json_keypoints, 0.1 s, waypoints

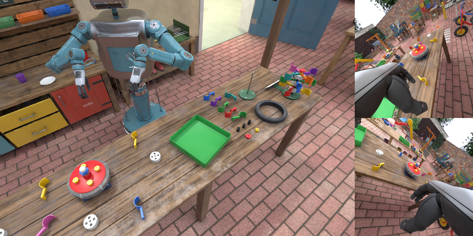R 493 -135 230, -1 -1 -100, 99 12 -1, 59, tips 15 9 124, 24 82 126, 6 85 125. L 491 170 253, -2 -13 -99, -100 6 1, 38, tips 15 -9 124, 16 -81 125, 6 -44 75. Base. Camera 1359 512 946, -68 -9 -72, -8 100 -4
{"right": {"points": [493.7, -134.7, 350.2, 453.2, -140.4, 230.6, 532.0, -130.5, 229.8], "thumb": [15.2, 8.8, 124.4], "index": [23.9, 81.8, 125.6], "middle": [6.1, 84.6, 125.4]}, "left": {"points": [492.8, 185.4, 371.9, 461.8, 171.7, 253.1, 520.0, 168.5, 252.6], "thumb": [15.4, -9.1, 124.4], "index": [15.6, -81.0, 125.3], "middle": [6.2, -43.8, 74.7]}, "base": [0.0, 0.0, 0.000]}

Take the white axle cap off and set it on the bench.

{"right": {"points": [518.8, -109.7, 342.2, 490.5, -114.3, 222.2, 546.7, -104.3, 222.1], "thumb": [15.2, 22.4, 124.5], "index": [23.9, 72.7, 125.7], "middle": [6.1, 76.1, 125.4]}, "left": {"points": [509.8, 129.2, 339.5, 485.7, 103.4, 222.9, 527.3, 98.9, 222.8], "thumb": [15.3, -22.2, 124.4], "index": [15.6, -71.7, 125.3], "middle": [5.8, -43.1, 75.4]}, "base": [-0.1, 0.0, 0.000]}
